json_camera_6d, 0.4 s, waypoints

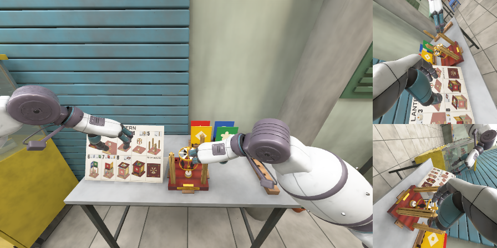R 83 135 500, 1 34 94, -100 0 1, 51, tips 21 22 153, 34 94 154, 9 94 154. L -287 87 503, -14 63 77, -93 17 -32, 50, tips 21 -23 153, 34 -93 155, 9 -94 155. Base. Head 0 29. Camera 588, 0 -88 -48
{"right": {"position": [0.083, 0.135, 0.500], "rotation": [-0.002, 0.941, -0.338, -1.000, 0.000, 0.006], "gripper": 0.051, "thumb": [0.021, 0.022, 0.153], "index": [0.034, 0.094, 0.154], "middle": [0.009, 0.094, 0.154]}, "left": {"position": [-0.287, 0.087, 0.503], "rotation": [0.331, 0.760, -0.560, -0.933, 0.175, -0.315], "gripper": 0.050, "thumb": [0.021, -0.023, 0.153], "index": [0.034, -0.093, 0.155], "middle": [0.009, -0.094, 0.155]}, "base": [0.000, 0.000, 0.000], "head": [0.001, 0.498]}

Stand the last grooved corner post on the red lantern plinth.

{"right": {"position": [0.101, 0.082, 0.443], "rotation": [-0.189, 0.874, -0.447, -0.982, -0.174, 0.075], "gripper": 0.052, "thumb": [0.022, 0.021, 0.153], "index": [0.034, 0.094, 0.154], "middle": [0.009, 0.094, 0.155]}, "left": {"position": [-0.287, 0.087, 0.503], "rotation": [0.331, 0.760, -0.560, -0.933, 0.175, -0.315], "gripper": 0.051, "thumb": [0.022, -0.022, 0.154], "index": [0.034, -0.093, 0.155], "middle": [0.009, -0.094, 0.155]}, "base": [0.000, 0.000, 0.000], "head": [0.001, 0.499]}
